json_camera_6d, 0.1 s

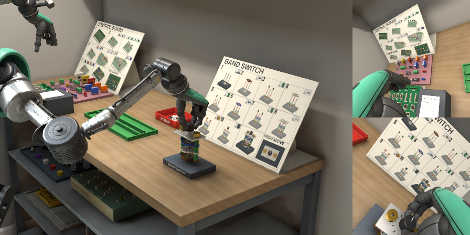R 40 24 1513, -1 94 35, 75 -22 62, 18, tips 15 32 124, 24 66 125, 6 64 125, -10 43 56, -22 42 51. L -482 -265 1868, -1 94 34, -32 32 -89, 96, tips 15 12 123, 21 -106 124, 4 -106 125, -13 -107 122, -28 -104 102. Base. Camera 1525, 1 -94 -34
{"right": {"position": [0.040, 0.024, 1.513], "rotation": [-0.659, -0.269, 0.702, 0.752, -0.221, 0.621], "gripper": 0.018, "thumb": [0.015, 0.032, 0.124], "index": [0.024, 0.066, 0.125], "middle": [0.006, 0.064, 0.125], "ring": [-0.010, 0.043, 0.056], "little": [-0.022, 0.042, 0.051]}, "left": {"position": [-0.482, -0.265, 1.868], "rotation": [0.948, 0.117, -0.295, -0.317, 0.323, -0.892], "gripper": 0.096, "thumb": [0.015, 0.012, 0.123], "index": [0.021, -0.106, 0.124], "middle": [0.004, -0.106, 0.125], "ring": [-0.013, -0.107, 0.122], "little": [-0.028, -0.104, 0.102]}, "base": [0.000, 0.000, 0.000]}

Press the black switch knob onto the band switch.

{"right": {"position": [0.040, 0.025, 1.514], "rotation": [-0.660, -0.269, 0.702, 0.752, -0.221, 0.622], "gripper": 0.003, "thumb": [0.015, 0.045, 0.120], "index": [0.024, 0.059, 0.124], "middle": [0.005, 0.057, 0.122], "ring": [-0.011, 0.043, 0.056], "little": [-0.021, 0.041, 0.051]}, "left": {"position": [-0.483, -0.265, 1.868], "rotation": [0.948, 0.117, -0.295, -0.317, 0.323, -0.892], "gripper": 0.096, "thumb": [0.015, 0.012, 0.123], "index": [0.021, -0.106, 0.124], "middle": [0.004, -0.106, 0.125], "ring": [-0.013, -0.107, 0.122], "little": [-0.028, -0.104, 0.102]}, "base": [0.000, 0.000, 0.000]}
